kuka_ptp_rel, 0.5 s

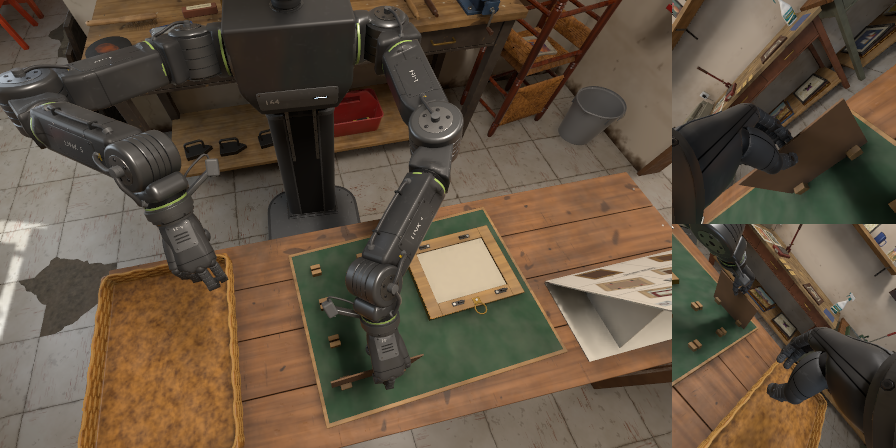R joints 109 52 -95 106 80 -67 41, 556 -173 284, 0 0 -100, 95 30 0, 30, tips 13 18 104, 20 61 105, 5 60 105, -8 33 56, -17 33 50. L joints 90 11 -104 50 63 -54 61, 734 85 135, 8 1 -100, -99 -13 -8, 9, tips 13 -27 104, 20 -47 106, 6 -50 105, -8 -34 55, -18 -33 49. Torso joints 738. Base. Camera 795 1 808, -49 6 -87, 14 99 -1

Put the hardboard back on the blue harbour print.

R: GRIP(29.4)
L: PTP_REL {A1 -0.01, A2 -0.02, A3 0.01, A4 -0.05, A5 0.01, A6 0.01, A7 -0.03}
L: GRIP(0.3)
L: SET_thumb({thumb_x 0.6, thumb_y -8.4, thumb_z -2.3})
L: SET_index({index_x -0.7, index_y 6.3, index_z -1.9})
L: SET_middle({middle_x -0.5, middle_y 5.4, middle_z -1.3})
